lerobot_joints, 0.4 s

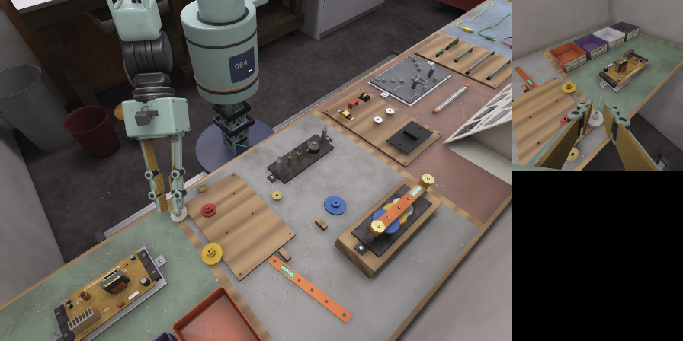R joints 49 42 132 -15 -36 15, 576 -555 65, 53 -38 -75, -71 -69 -15, 28. Torso joints 167. Camera 1000 -601 648, -49 36 -79, 63 77 -4
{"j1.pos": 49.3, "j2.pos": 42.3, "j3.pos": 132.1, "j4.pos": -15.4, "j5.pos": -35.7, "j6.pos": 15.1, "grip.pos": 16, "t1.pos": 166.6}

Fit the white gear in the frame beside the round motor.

{"j1.pos": 49.1, "j2.pos": 43.8, "j3.pos": 132.2, "j4.pos": -14.5, "j5.pos": -37.4, "j6.pos": 14.3, "grip.pos": 13, "t1.pos": 166.5}
